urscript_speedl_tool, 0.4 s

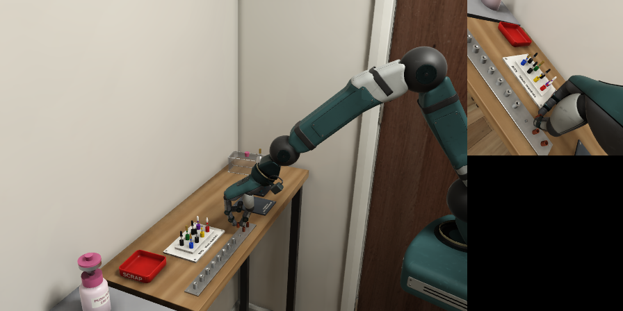R 10 620 1024, 0 100 0, -98 0 19, 0, tips 15 38 124, 16 57 125, 6 44 68. Camera 661, 0 39 92, 100 0 0

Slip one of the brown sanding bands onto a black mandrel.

speedl(in_tool([0.019, 0.075, -0.080, 0.00, 0.00, -0.03]), a=5)
rq_move(255)
set_thumb([0.000, 0.000, 0.000])
set_index([0.000, 0.000, 0.000])
set_middle([0.000, 0.000, -0.004])
